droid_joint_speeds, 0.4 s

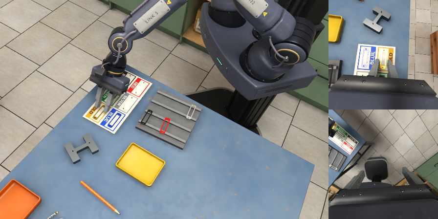R joints -16 13 3 93 -20 81 23, 421 -173 287, 0 0 -100, 0 -100 0, 110. L joints -40 72 -47 77 -2 32 64, 632 139 22, 37 34 -87, 67 -74 0, 23. Torso joints 513. Camera 701 684 811, -27 -50 -82, -94 32 11

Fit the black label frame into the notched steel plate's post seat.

[0.00, 0.00, 0.00, 0.00, 0.00, 0.00, 0.00, 0.00, -0.11, -0.24, -0.06, 0.23, -0.04, 0.02, -0.06, 0.79, 0.000]
